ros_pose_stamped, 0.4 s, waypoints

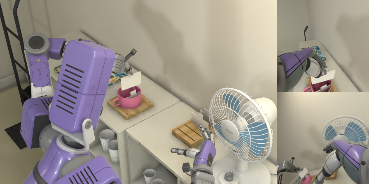R 425 -132 1180, -4 98 -20, 95 10 28, 96, tips 15 -12 123, 21 106 124, 4 106 125, -13 107 122. L 500 421 1108, 57 7 -82, 5 -100 -5, 0, tips 15 -41 124, 24 -54 125, 6 -54 125, -10 -43 56. Camera -196 -1050 2168, 36 73 -58, 88 -48 -5
right_pose: {position: {x: 0.4251, y: -0.1319, z: 1.1803}, orientation: {x: -0.447, y: -0.632, z: -0.499, w: 0.389}}
right_gripper: {position: 0.0960}
right_thumb: {thumb_x: 0.0149, thumb_y: -0.0120, thumb_z: 0.1231}
right_index: {index_x: 0.0211, index_y: 0.1056, index_z: 0.1242}
right_middle: {middle_x: 0.0039, middle_y: 0.1063, middle_z: 0.1253}
right_ring: {ring_x: -0.0126, ring_y: 0.1067, ring_z: 0.1216}
left_pose: {position: {x: 0.4996, y: 0.4207, z: 1.1077}, orientation: {x: -0.953, y: -0.018, z: -0.300, w: 0.031}}
left_gripper: {position: 0.0000}
left_thumb: {thumb_x: 0.0152, thumb_y: -0.0409, thumb_z: 0.1242}
left_index: {index_x: 0.0238, index_y: -0.0537, index_z: 0.1254}
left_middle: {middle_x: 0.0064, middle_y: -0.0540, middle_z: 0.1249}
left_ring: {ring_x: -0.0101, ring_y: -0.0434, ring_z: 0.0560}

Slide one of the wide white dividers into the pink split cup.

right_pose: {position: {x: 0.4255, y: -0.1323, z: 1.1799}, orientation: {x: -0.447, y: -0.632, z: -0.499, w: 0.389}}
left_pose: {position: {x: 0.4976, y: 0.4316, z: 1.0826}, orientation: {x: -0.952, y: -0.060, z: -0.296, w: 0.049}}
left_thumb: {thumb_x: 0.0170, thumb_y: -0.0520, thumb_z: 0.1203}
left_index: {index_x: 0.0225, index_y: -0.0479, index_z: 0.1233}
left_middle: {middle_x: 0.0059, middle_y: -0.0483, middle_z: 0.1221}
left_ring: {ring_x: -0.0101, ring_y: -0.0435, ring_z: 0.0560}
